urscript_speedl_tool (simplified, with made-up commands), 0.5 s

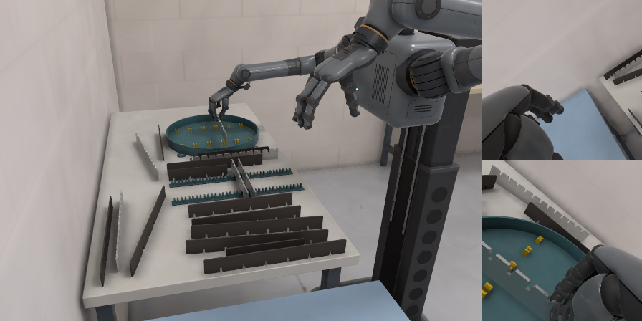R -99 631 1726, -5 100 -4, -96 -6 -28, 0, tips 17 41 123, 24 55 125, 6 54 124, -14 43 56. L 167 271 759, 0 100 -1, 95 0 32, 96, tips 17 13 122, 29 -106 123, 6 -107 125, -18 -107 121. Base. Camera 725, 0 44 90, 100 0 0

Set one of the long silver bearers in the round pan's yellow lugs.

right: speedl(in_tool([0.001, -0.002, 0.022, 0.00, 0.00, 0.00]), a=5)
right: rq_move(255)
right: set_thumb([0.000, 0.000, 0.000])
right: set_index([0.000, 0.000, 0.000])
right: set_middle([0.000, 0.000, 0.000])
right: set_ring([0.000, 0.000, 0.000])
left: speedl(in_tool([0.000, 0.000, 0.000, 0.00, 0.00, 0.00]), a=5)
left: rq_move(0)
left: set_thumb([0.000, 0.000, 0.000])
left: set_index([0.000, 0.000, 0.000])
left: set_middle([0.000, 0.000, 0.000])
left: set_ring([0.000, 0.000, 0.000])
set_base([0.000, 0.000, 0.000])
